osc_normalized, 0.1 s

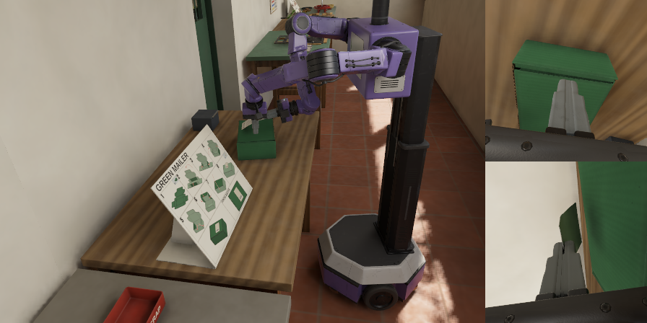R 511 -49 147, 98 -2 -20, -20 0 -98, 0. L 547 101 150, 2 -25 -97, 100 0 2, 0. Base. Camera 515 1518 781, 6 -88 -48, -100 -2 -8

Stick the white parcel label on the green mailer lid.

[-0.010, 0.000, -0.052, 0.000, 0.000, 0.000, 0.99, 0.000, 0.000, 0.000, 0.000, 0.000, 0.000, 1.00, 0.000, 0.000, 0.000]
